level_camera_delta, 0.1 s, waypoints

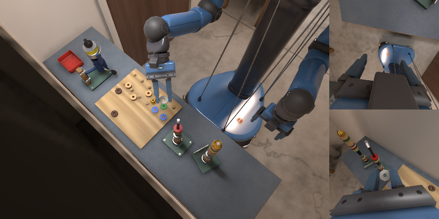R -33 642 317, 7 67 -74, -100 0 -10, 31. L 349 767 248, 0 100 0, -72 0 70, 94. Base. Camera 892, -4 92 39, 100 5 0

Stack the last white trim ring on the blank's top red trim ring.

R528454447499500499496 L500499500 B500499500
